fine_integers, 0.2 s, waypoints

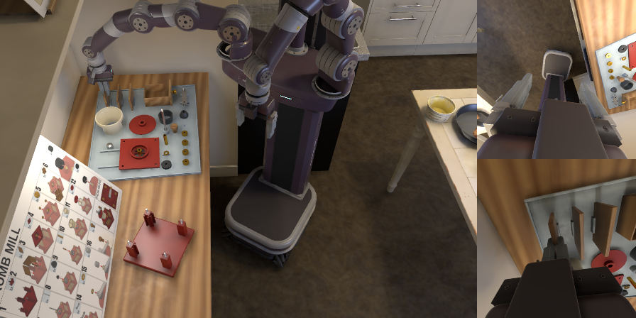R 279 -693 82, 1 0 -100, -60 80 -1, 7. L 346 55 337, 0 0 -100, 0 -100 0, 94. Base. Camera 1141 458 1292, -54 -31 -78, -51 86 0
27944,-69293,8230,-9911,29770,-85,675,34614,5536,33674,-31410,6,20,9400,0,0,0

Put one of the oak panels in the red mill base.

28697,-68061,11886,-10175,29683,-88,0,34602,5578,33679,-31426,6,1,9400,-3,-12,6
